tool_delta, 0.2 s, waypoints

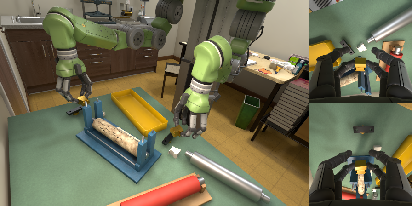R -257 355 539, 9 99 -6, 57 0 82, 39, tips 19 -27 146, 18 28 147, -18 21 147, -18 -20 146. L 143 362 415, -8 100 -4, 35 -1 -94, 52, tips 19 34 147, 18 -34 146, -18 -20 145, -18 20 145. Base. Camera 1336, 6 54 84, 99 -11 0

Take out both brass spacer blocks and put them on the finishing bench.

R512500567500500502499t500500500i500499500m500479493r500520492 L570472564495499441501i500500500m500520492r500480492 B500500500
